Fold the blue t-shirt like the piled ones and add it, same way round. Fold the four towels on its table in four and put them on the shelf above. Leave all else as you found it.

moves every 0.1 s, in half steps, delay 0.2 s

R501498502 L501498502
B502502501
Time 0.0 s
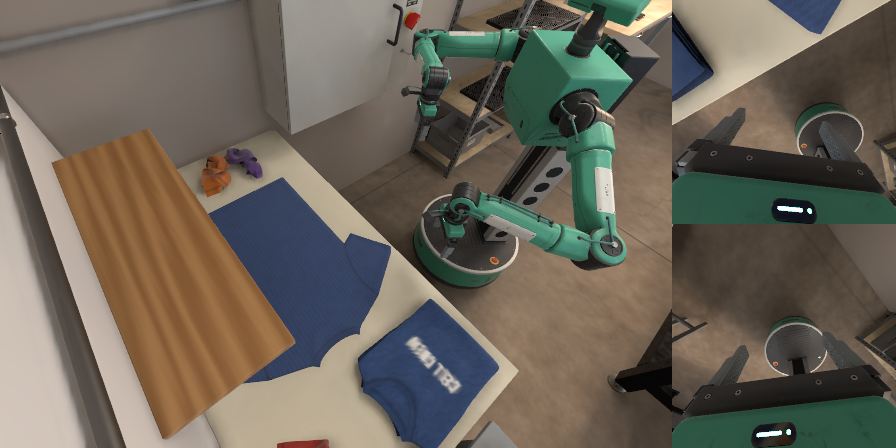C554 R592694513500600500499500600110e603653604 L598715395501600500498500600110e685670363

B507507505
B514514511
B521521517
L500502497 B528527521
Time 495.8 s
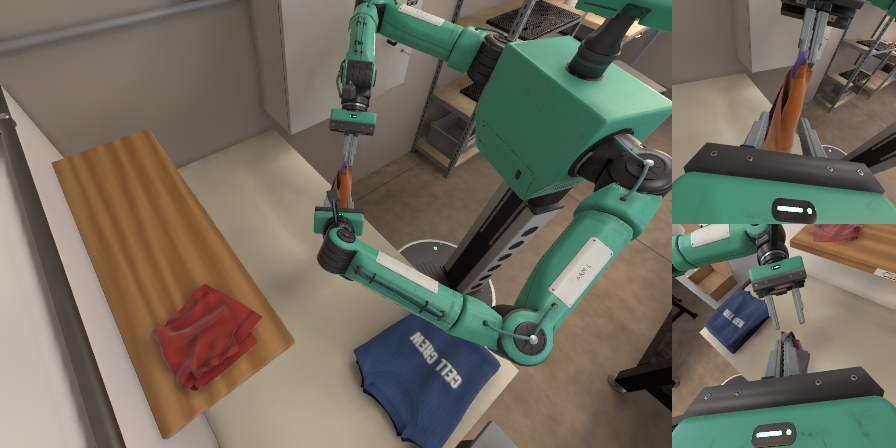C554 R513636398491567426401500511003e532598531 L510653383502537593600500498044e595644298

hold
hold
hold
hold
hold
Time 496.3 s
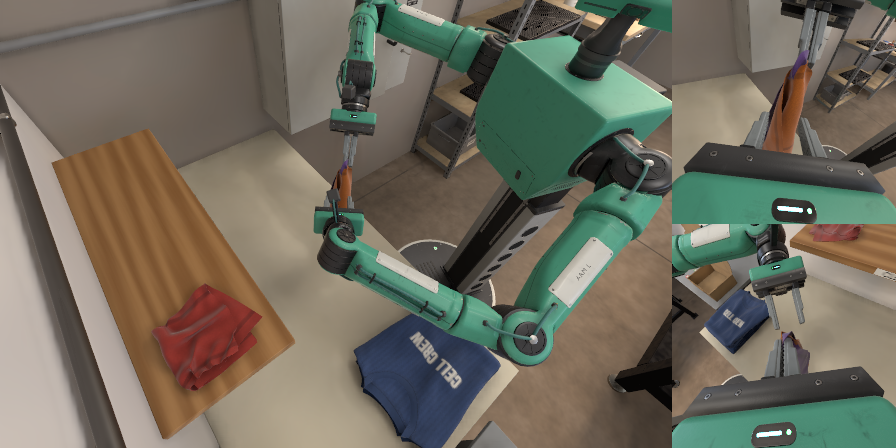C554 R513636398491567426401500511003e532598531 L510653383502537593600500498044e595644298

hold
L505502496501498502494
L510522483506488501500
L518544470511476502489
L520556466514472502500
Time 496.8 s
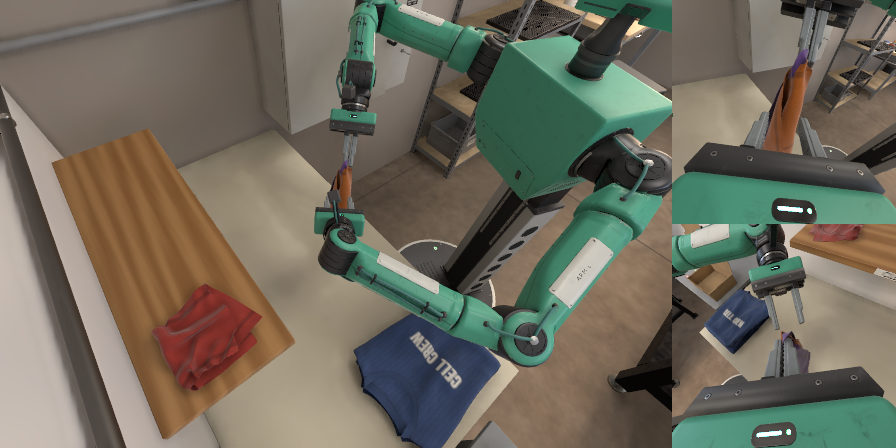C554 R513636398491567426401500511003e532598531 L510655382499536593600500501038e597646296

L521558470514470502497
L518560480514470502500e570550484
L518562487514470505496e567550491
L515564494514470505500e564552500
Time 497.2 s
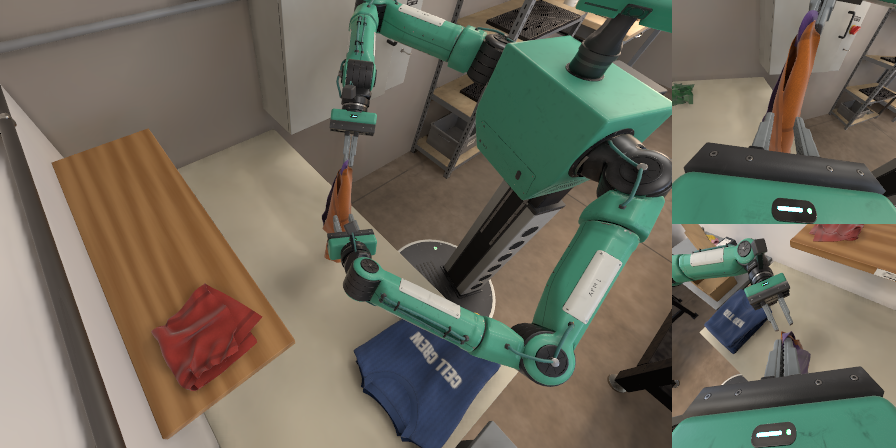C554 R514636398491567426401500511003e532598531 L514666376481527594598500520030e609655292

L515560497512472503500
L510536497508484501500
L504510499
hold
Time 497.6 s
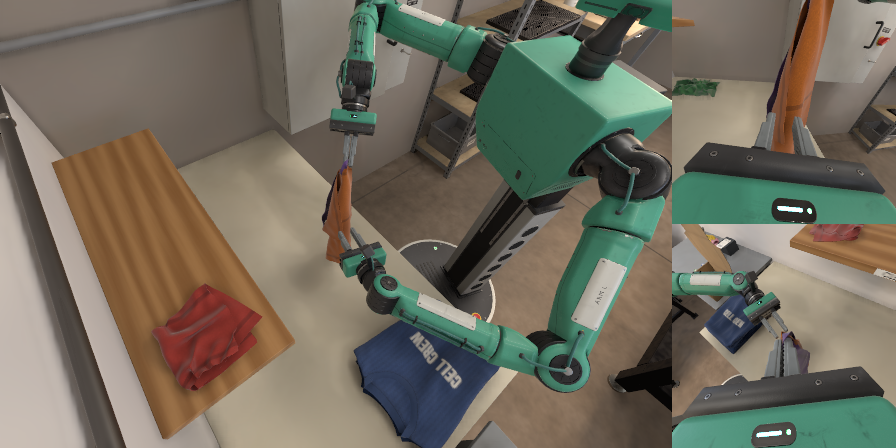C554 R514636398491567426401500511003e532598531 L517679375461518590592500540026e625667291

hold
hold
hold
L504498502
hold
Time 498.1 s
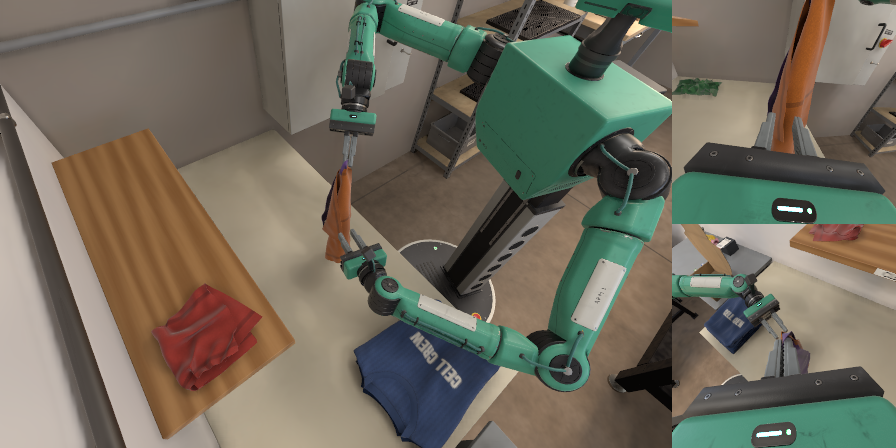C554 R514636398491567426401500511003e532598531 L517679375461517590592500540026e625667292

hold
hold
hold
hold
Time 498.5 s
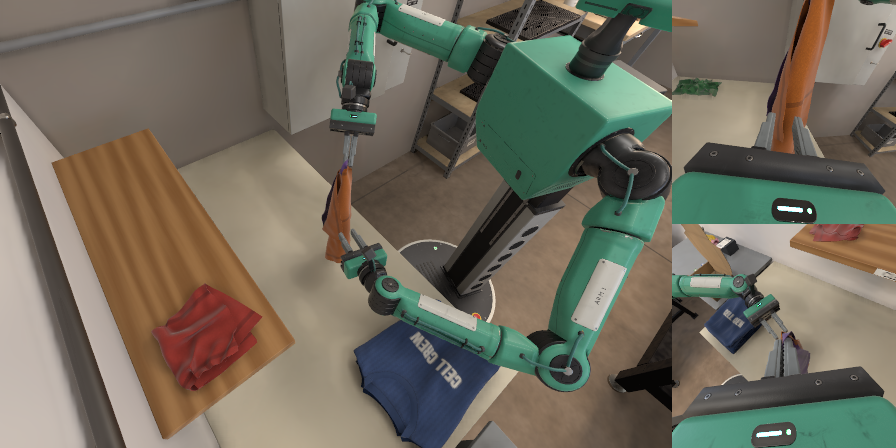C554 R514636398491567426401500511003e532598531 L517679375461517590592500540026e625667292

hold
L504508505500488500500
L507518510500476500500
L507520510500470500500
L503518510501470502500
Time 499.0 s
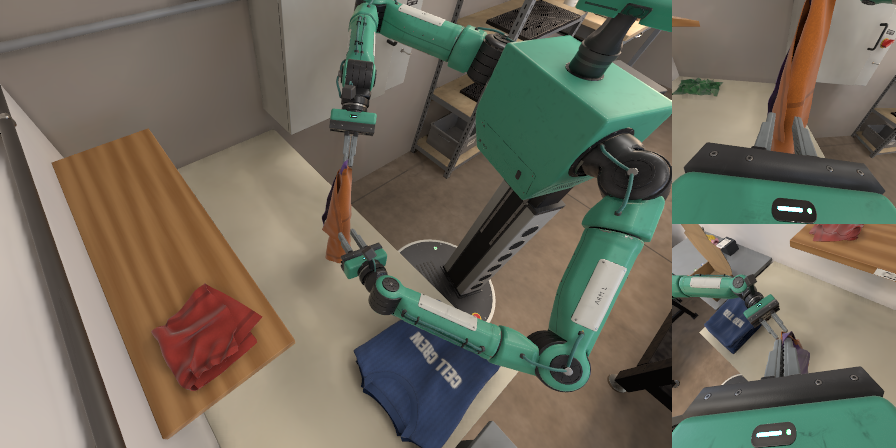C554 R513636398491567426401500511003e532598531 L517681376455518588589500545026e628668291

L497518512501474502500e505498496
L490518517500478500500e490494497
L479512522500486500500
L475510528
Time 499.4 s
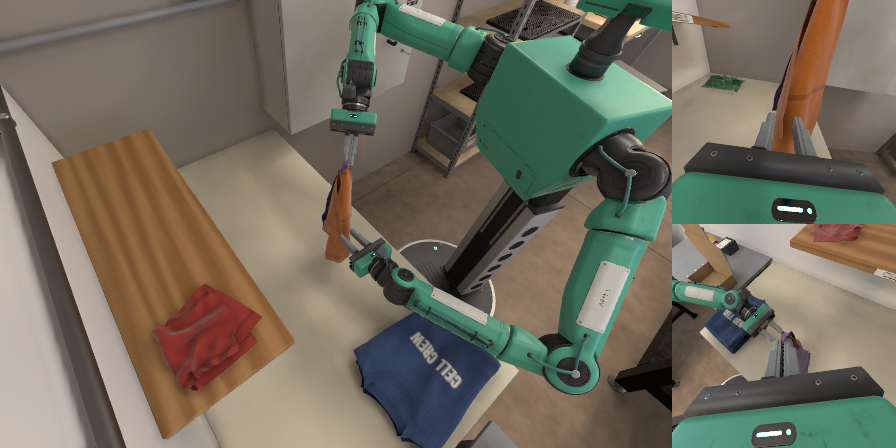C554 R514636398491567426401500511003e532598531 L517685378439517577578500562026e631668290

L484504519
hold
L503498500
hold
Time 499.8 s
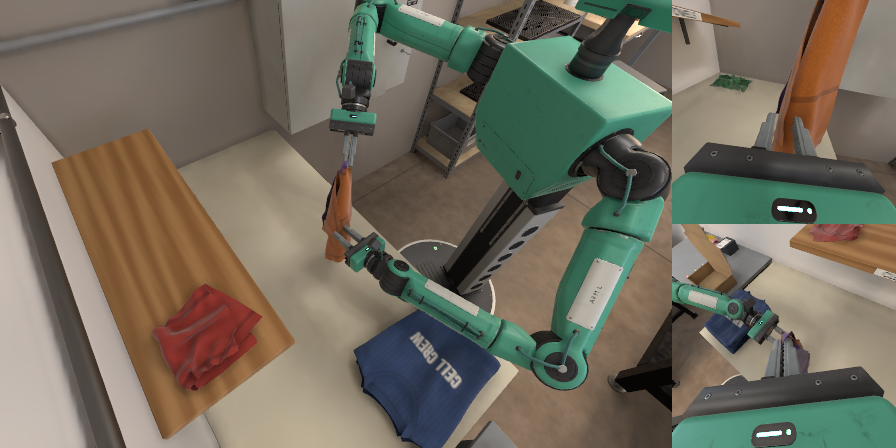C554 R513636398491567426401500511003e532598531 L512687383435517575576500565026e627669292

L502498499500500500494
hold
hold
hold
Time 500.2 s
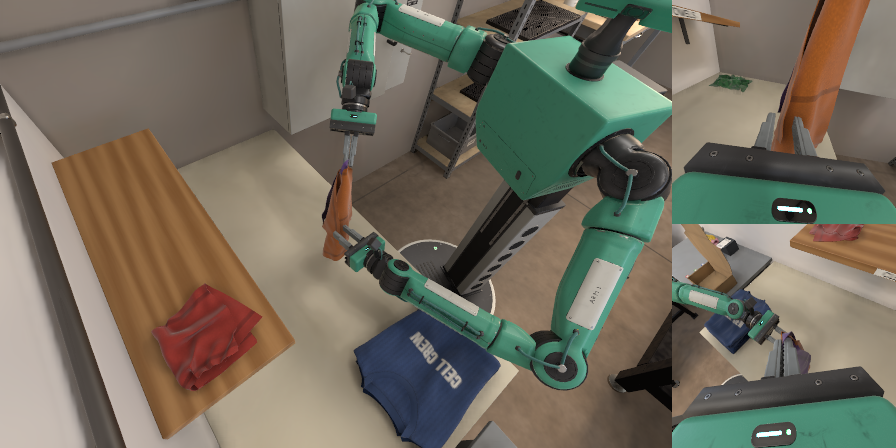C554 R514636398491567426401500511003e532598531 L512687382435517575576500565020e627669292

L503498500500500500493
hold
L503498500498500501495
hold
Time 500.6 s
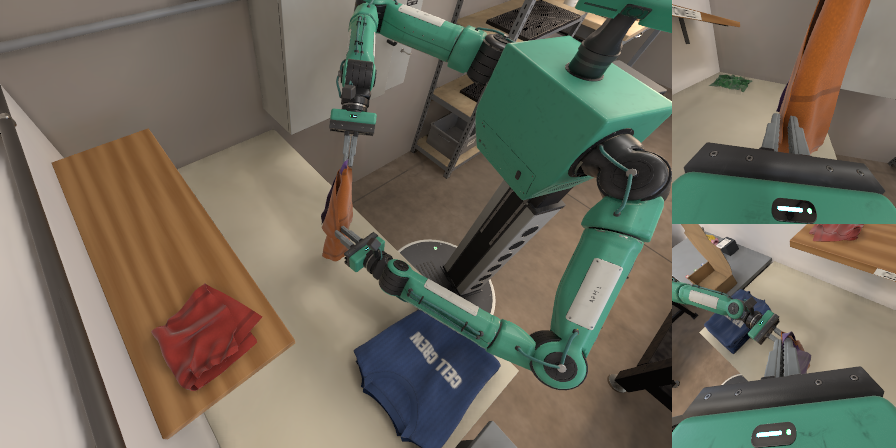C554 R514636398491567426401500511003e532598531 L512687382436517575576500565013e627669292

L503498500500500500500
L503498500500500500495
hold
hold
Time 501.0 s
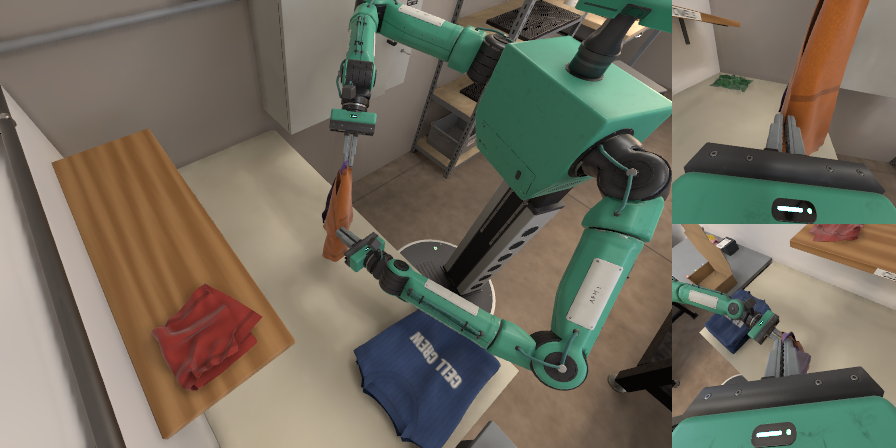C554 R514636398491567426401500511003e532598531 L512687382435517574576500565002e627669292

hold
hold
hold
hold
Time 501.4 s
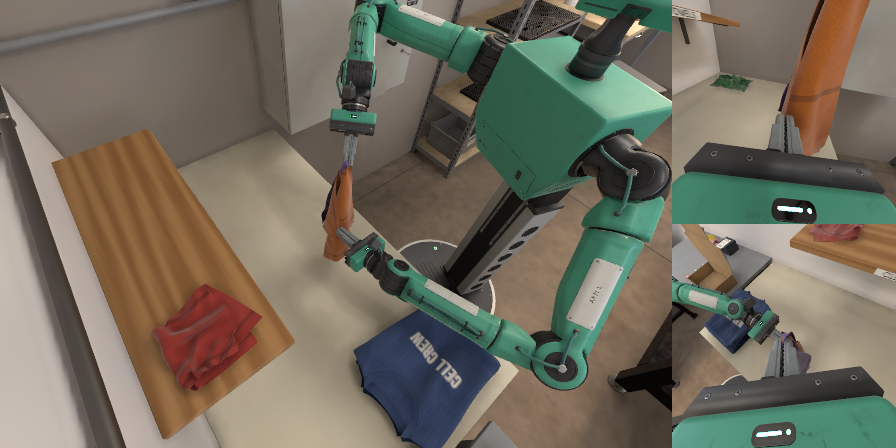C554 R514636398491567426401500511003e532598531 L513687382435517574576501565002e627669292

hold
L493496497500508500500
L487494492500516500500
L484494492500520500500
L483494493500520500500
L482494496500522500500
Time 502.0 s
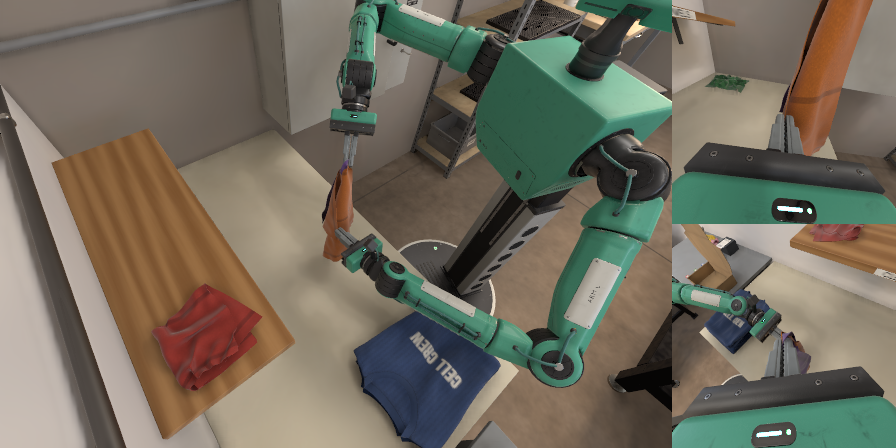C554 R514636398491567426401500511003e532598531 L510687381441517579580500560002e625671296

L483494497500524500500
L484494499500524500500
L486496501500524500500e451486521
L485498503499524498500
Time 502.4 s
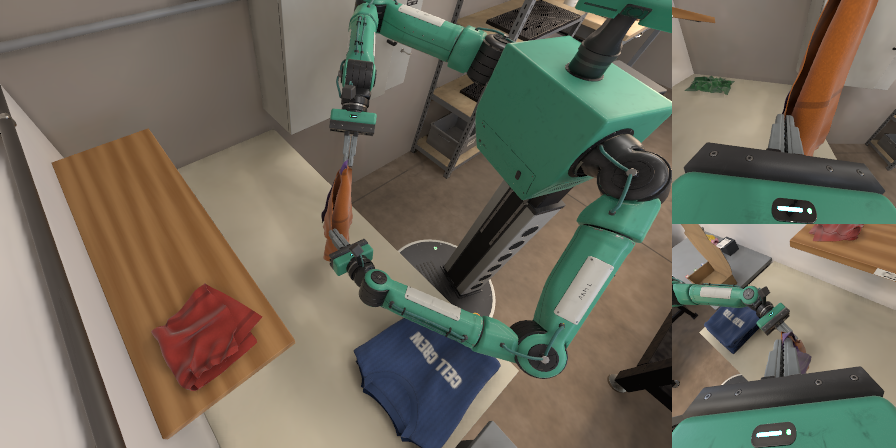C554 R514636398491567426401500511003e532598531 L506686380455517588589500545002e617672300

L484498505499524498500
L484498509500524500500
R503498500500498500500 L485496511500524500500
L485496511500524500500
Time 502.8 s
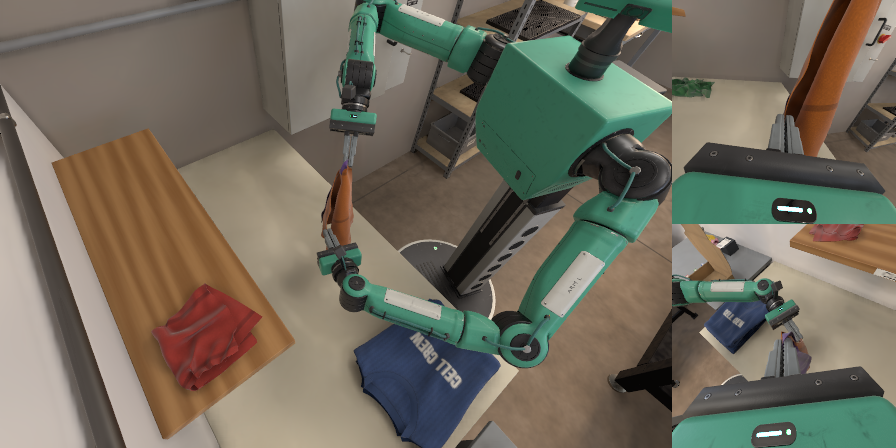C554 R513636398491567426401500511003e532598531 L502686381472517594596499529002e606669306

L487498512498522501500
L493498507498514501500
hold
L504498499500500500500
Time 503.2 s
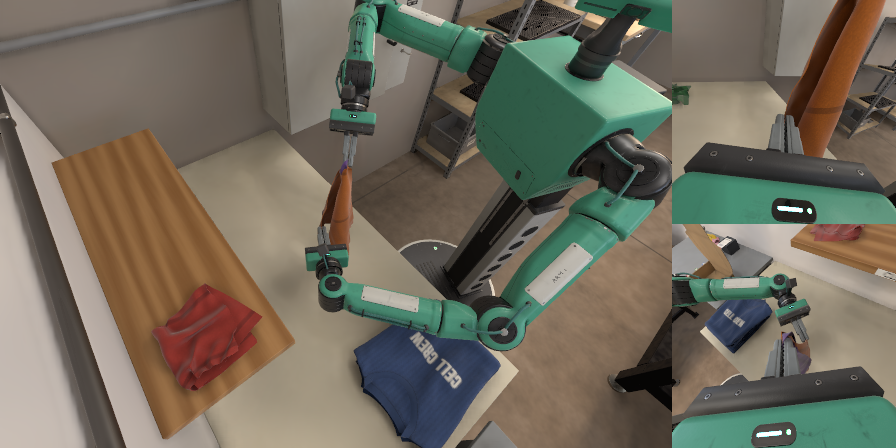C554 R513636398492567426401500511003e532598531 L499686383487517598599500514002e598666311

hold
hold
L502498499
L500498497
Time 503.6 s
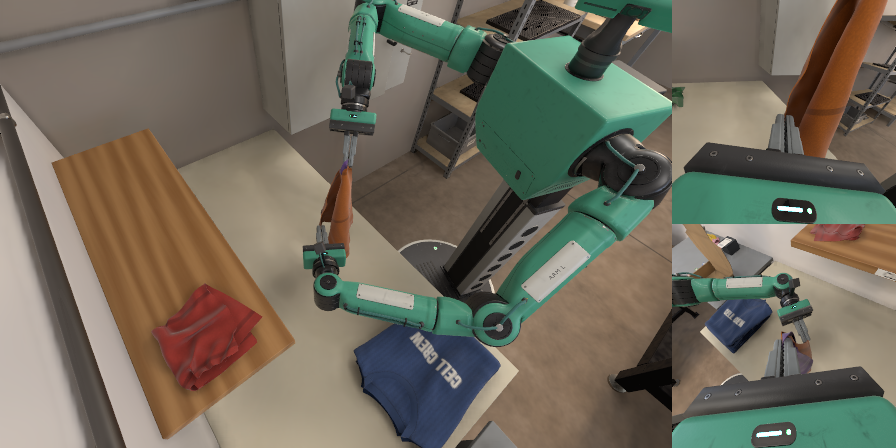C554 R514636398492567426401500511003e532598531 L499686383489517598599500512002e596665312

L500498497
hold
hold
hold
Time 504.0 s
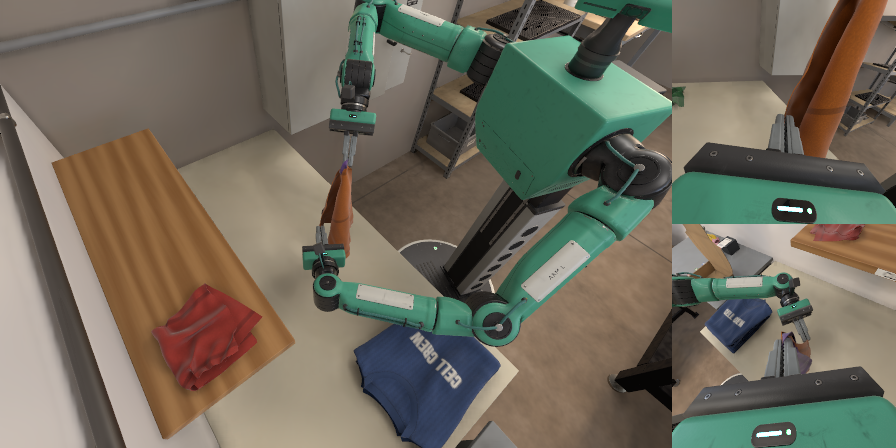C554 R513636398492567426401500511003e532598531 L499686383489517598599500512002e596665313

R502498499503488500500 L506498498500502500500
R502498499506476501500 L510498497500506500500
R502500499507470503500 L512498496500506500500
R503500500505468504500 L510498497500506500500
R503498500504468502500 L510498497500506500500
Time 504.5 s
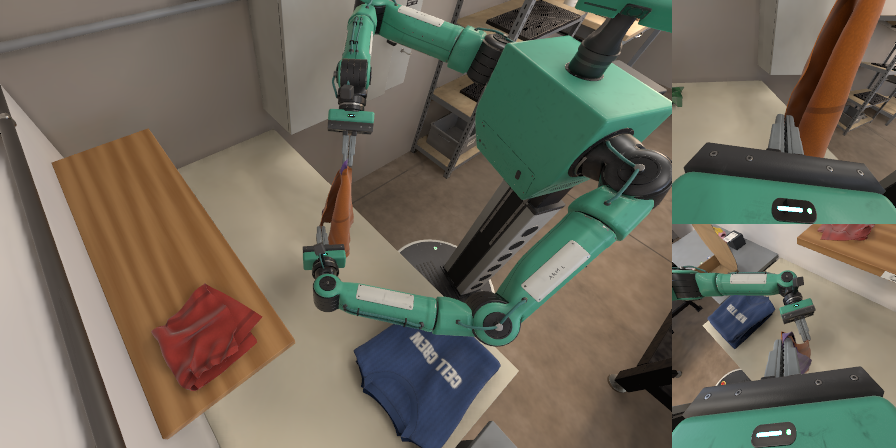C554 R513636398500569427400499499003e531600529 L500686383491517598600500509002e596665313

R504496499504470502500 L510496497500506500500
R504498499504470502500 L512498496500506500500
R503500500504468502500e486506471 L512498496500506500500
R502498499506468501500 L512498496500506500500
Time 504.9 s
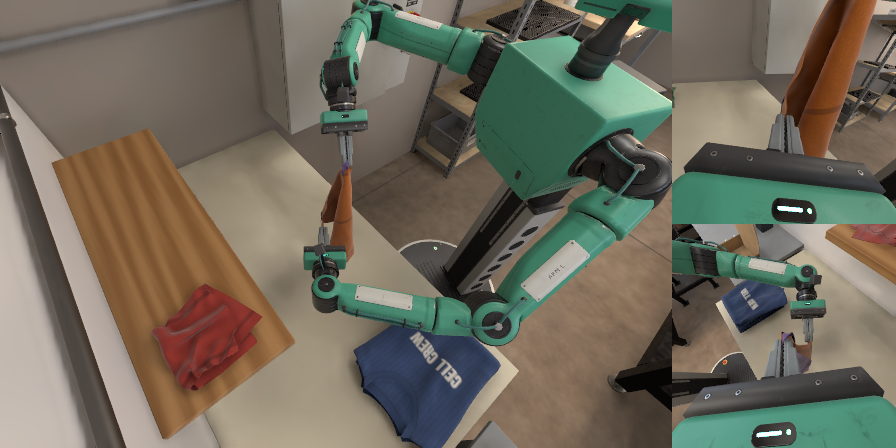C554 R513636398515571431403498476003e529603525 L501686382495517598600500505002e596664313

R502496499507470503500 L510498497501506502500
R504498499505470504500 L510498497501506502500
R503500500505470504500 L512498496500506500500
R503500500507470503500 L510498497500506500500
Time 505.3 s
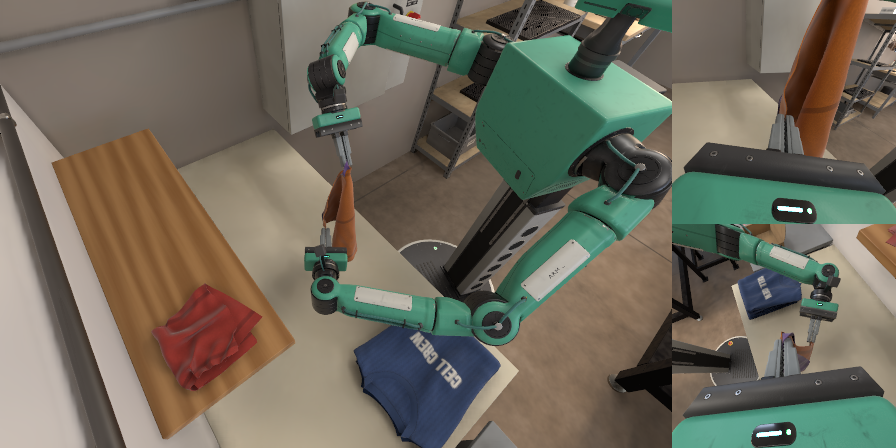C554 R513636398529574440411498454003e526604519 L503686381499517599600500501002e595664313

R503498500506470501500 L510498497500506500500
R503498500506468501500 L510498497500506500500
R502498499505468504500e487494455 L512498496500506500500
R503498498505470504500 L513498498500506500500e491492501
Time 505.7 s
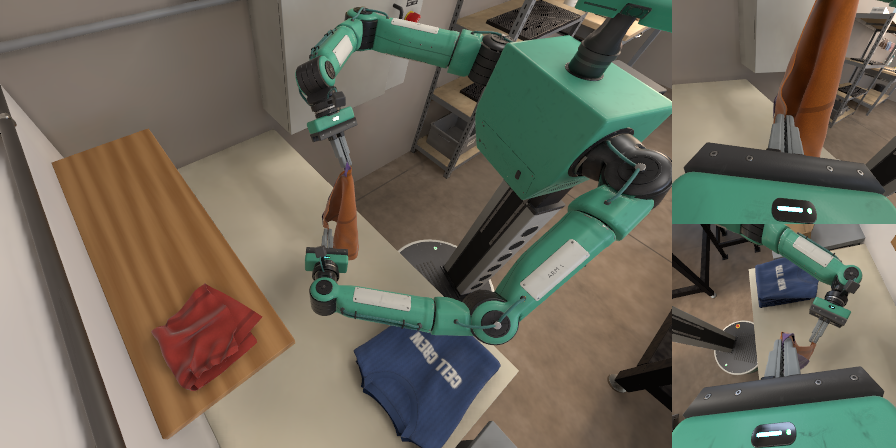C554 R513636398540576449422499437003e524605513 L504686381503517599600500497002e595664313

R504498499504472502500 L512496499500506500500
R503498500503482500500 L508496497
L504498499
hold
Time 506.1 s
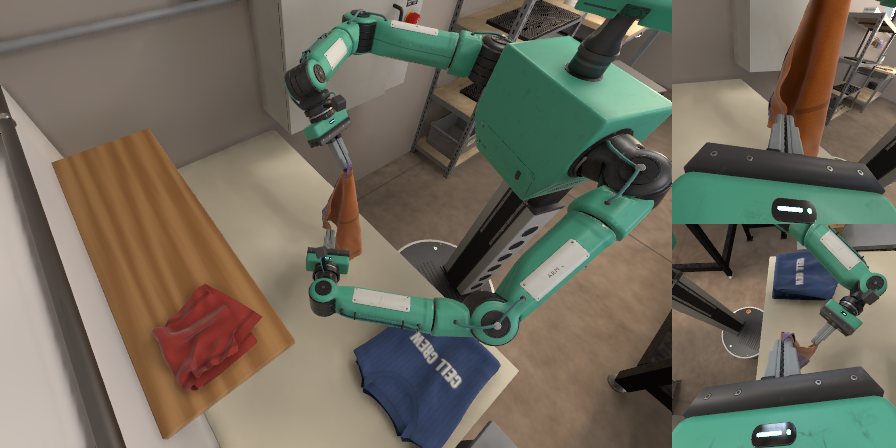C554 R513636398549579463440500420003e522603504 L506686380507517598600500493002e594663312

hold
hold
hold
L504498502
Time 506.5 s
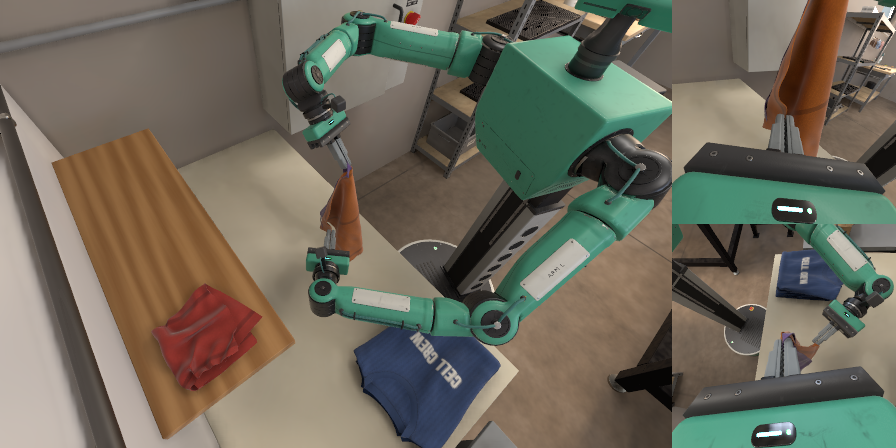C554 R513636398550579463440500420003e522603504 L507686380507517598600500493002e594663312

hold
hold
hold
hold
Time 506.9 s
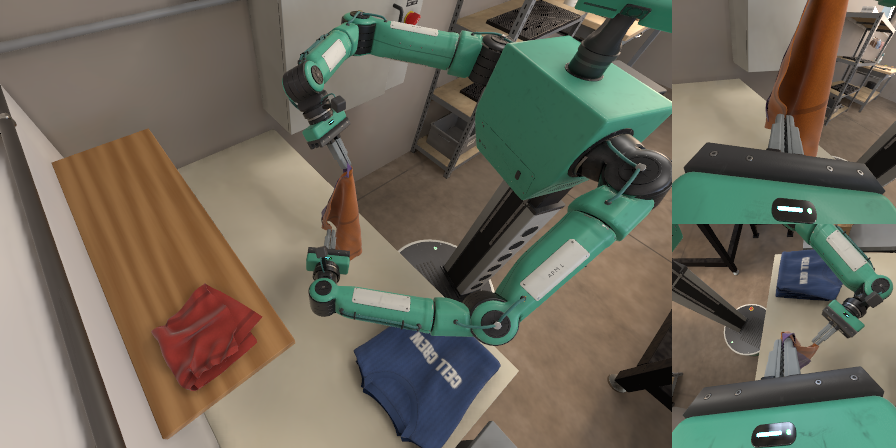C554 R513636398550579463440500420003e522603504 L507686380507517598600500493002e594663312

hold
hold
hold
hold
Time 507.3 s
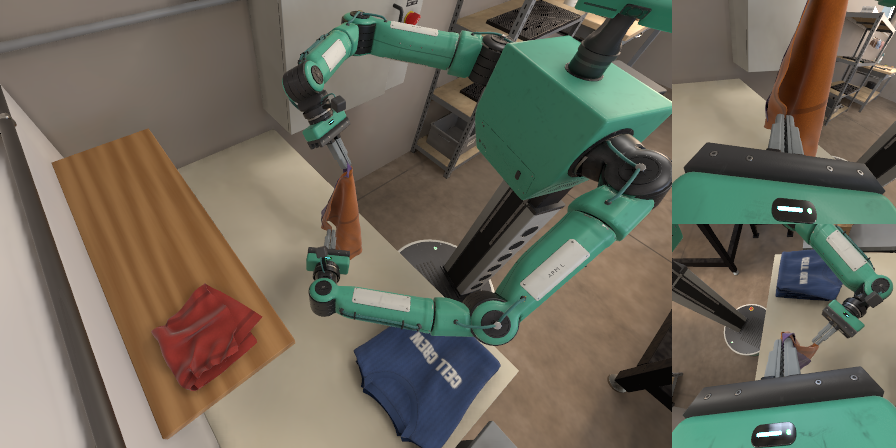C554 R513636398550579463440500420003e522603504 L507686380507517598600500493002e594663312

hold
hold
hold
hold
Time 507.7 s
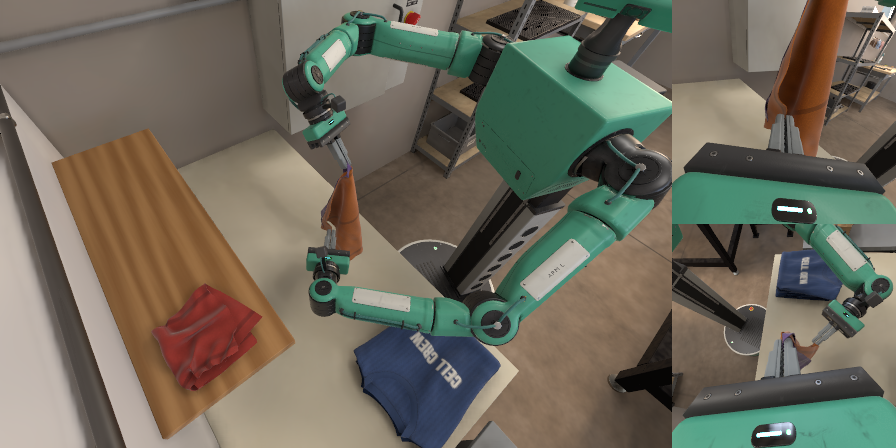C554 R513636398550579463440500420003e522603504 L507686380507517598600500493002e594663312

hold
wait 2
L503498508
L502500516498502501500
L502500520
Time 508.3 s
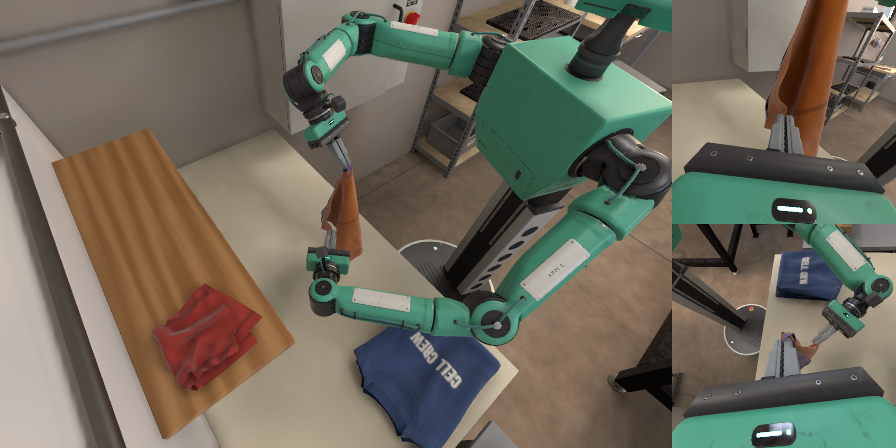C554 R513636398550579463440500420003e522603504 L507686380507517598600500493002e594663312

L502500520500502500500
L502502520500502500500
L501502519
L503500518500502500500
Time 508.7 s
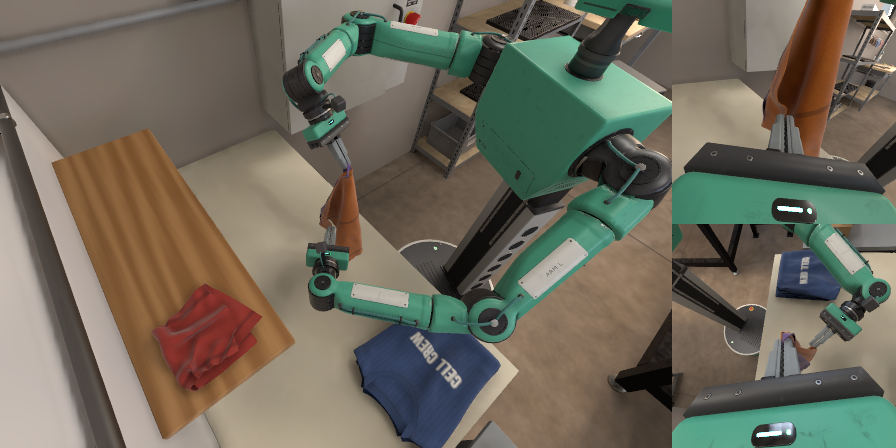C554 R513636398550579463440500420003e522603504 L507686384509517598600500491002e593663315

L504500519
L502500520500502500500
L501500519
L501500519498502501500
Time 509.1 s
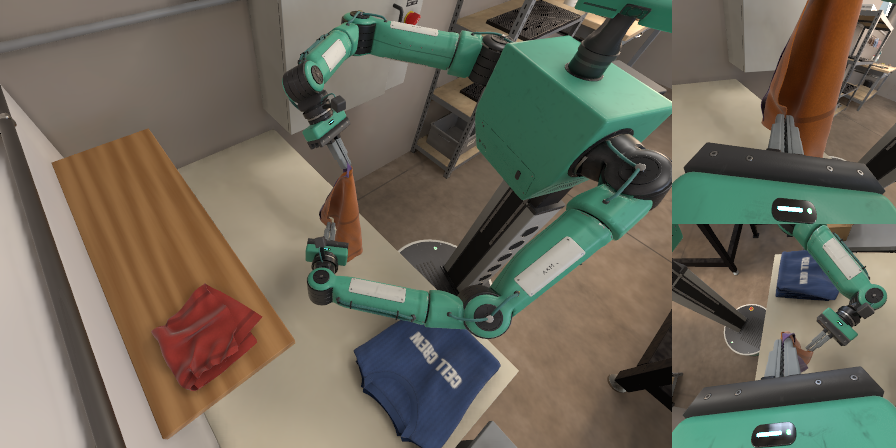C554 R513636398550579463440500420003e522603504 L506687388510517598600500490002e592664316

L503502518
hold
hold
L503498500
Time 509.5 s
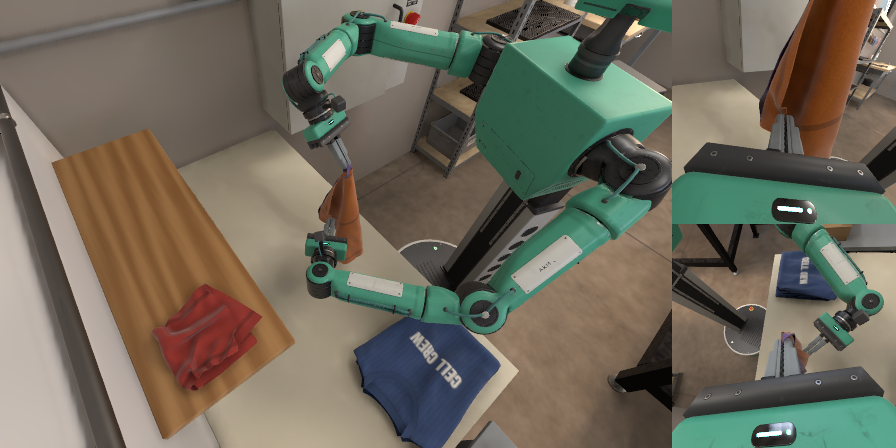C554 R513636398550579463440500420003e522603504 L506688392511518598599500489002e591664319

hold
hold
hold
hold
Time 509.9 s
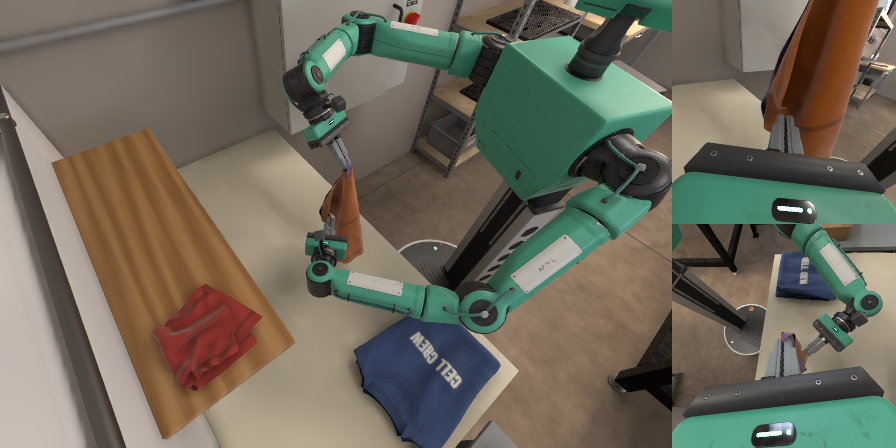C554 R513636398550579463440500420003e522603504 L506688392511518598599500489002e591664319

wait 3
R528494512 L525494511499502498500
R552492521501500502500 L548492522e522508476
R562492527501502502500 L560492528498502497500
R559492524 L557492528498504497500
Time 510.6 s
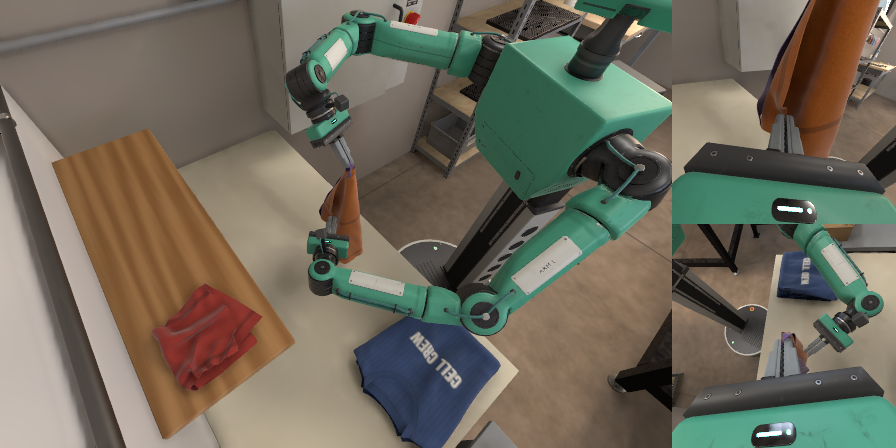C554 R518636400549579464440500420003e523603508 L511687395512519598599499488002e594665316

R556494523500502500500 L553494526498504497500
R555494522500504500500e512492533 L552496524496504495500
R556494523501504502500 L554496523495504496500
R558494522501504502500 L556496523495504496500e519502482
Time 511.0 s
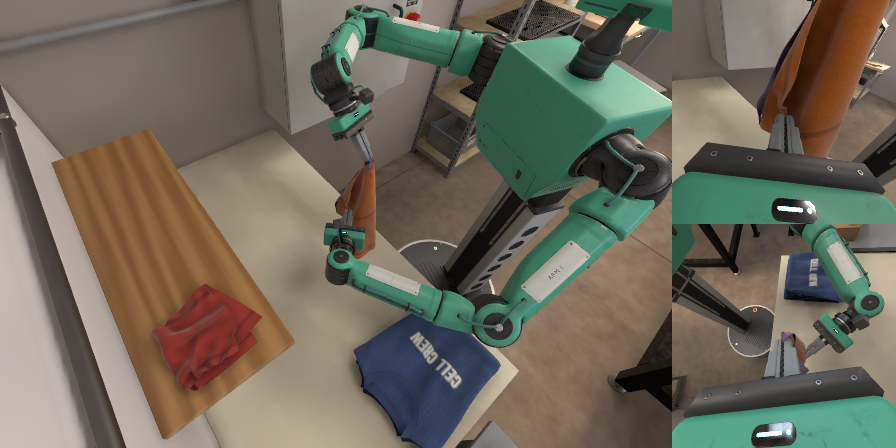C554 R530635405548580463438500422003e526602516 L522686401514520597599496486002e600668311

R558496519501504502500 L558496519495504494500e516496481
R553496516501506502500 L556498516493504490500
R532504507502504503500 L534504503489496488500
R506514495502502503500 L509512491487484485500
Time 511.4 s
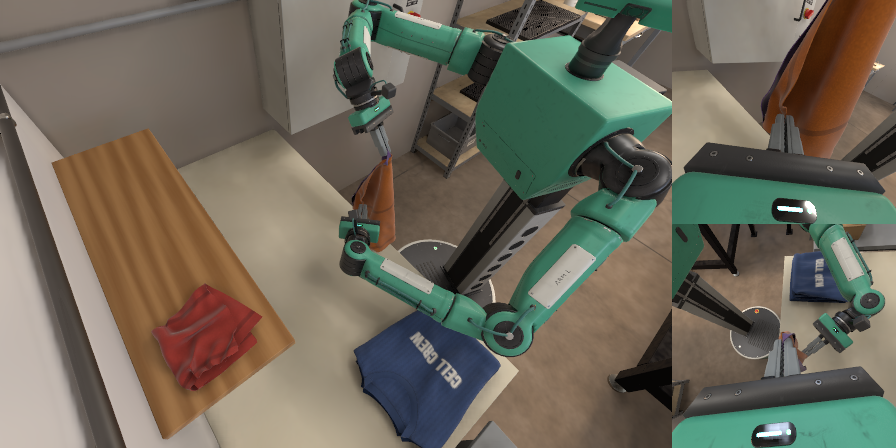C554 R542634410545581461435500424003e528601523 L534686405518524595598491484002e605668307

R488526487504500502500 L492524481487478485500
R480538480504500502500 L484538477485476486500
R478546479502500503500 L482544476486476488500
R478548479502500503500 L481546477486476488500
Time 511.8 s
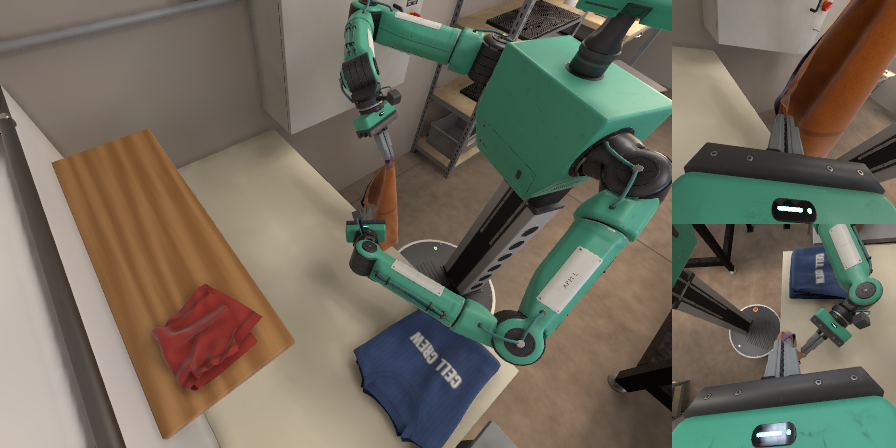C554 R540640408543583463434500425003e527602520 L533691402507532594598479500002e608666302

R479548481502500503500e490514473 L483546480488476487500e506496488
R479550481501500504500 L486546481489478488500e505494489
R479550481501500504500 L492544481486478488500
R482550481504498505500 L497544482485476486500
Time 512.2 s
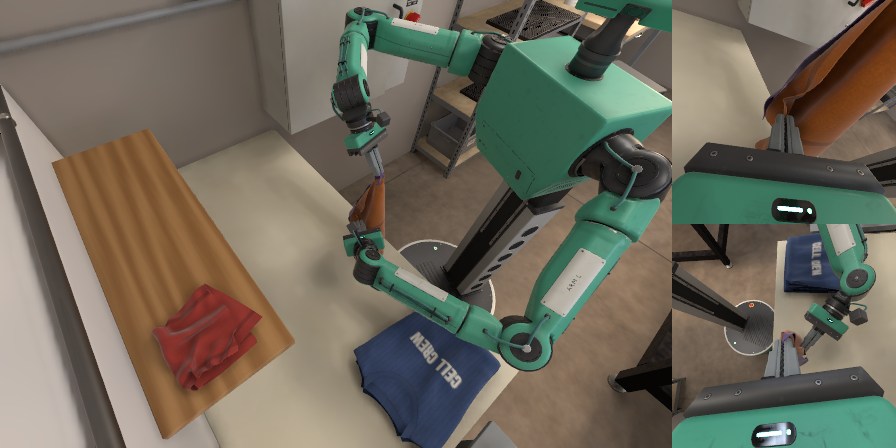C554 R536650404542584465434500424003e525605516 L529700398496540592594471516002e610666300

R486550483504498505500 L505542479486476483500
R487550485502496503500 L516542474484478482500
R489550485502494503500 L524540468483480480500
R491552487504494505500e494520475 L527540463483482480500
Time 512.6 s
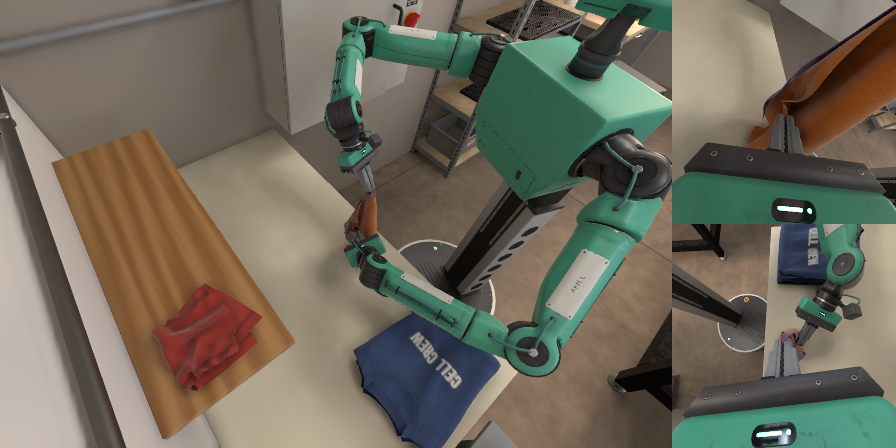C554 R531662399540586467436500423003e523611509 L530711393486551585585463537002e613663296

R491550487502496506500e495518476 L529538462483482480500
R489548488502496503500e495516472 L527536463483480480500
R487546489502494503500 L522532472483480480500
R483544487504494505500 L512528479483480480500
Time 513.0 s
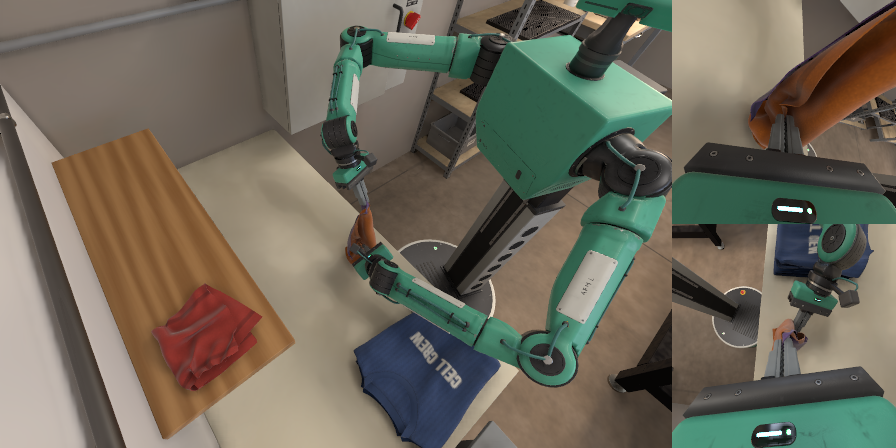C554 R528673396539587470439500421003e522615504 L535720385483564575572456553002e616659290

R476542488504494505500 L502522489483482480500
R469542491502492503500 L496520495484482482500e466480507
R460538499501492504500 L489518498486482483500
R455534506501492504500 L484516499486484483500
